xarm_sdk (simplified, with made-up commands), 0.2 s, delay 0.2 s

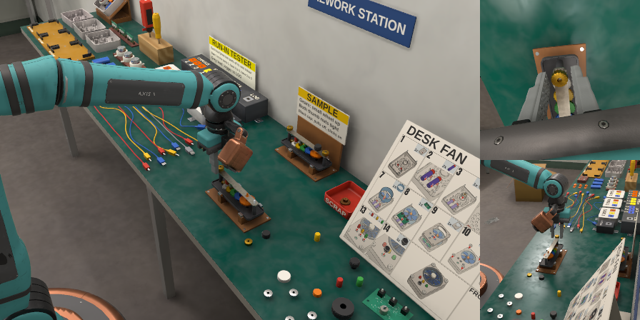R 595 -193 884, -1 0 -100, 99 -15 -1, 27. Camera -124 -869 1639, 61 52 -60, 64 -76 0
arm.set_servo_cartesian([594.6, -193.3, 884.4, -179.6, -0.2, 81.4])
arm.set_gripper_position(211)

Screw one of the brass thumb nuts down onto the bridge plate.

arm.set_servo_cartesian([594.1, -193.5, 884.2, -179.8, -0.1, 141.4])
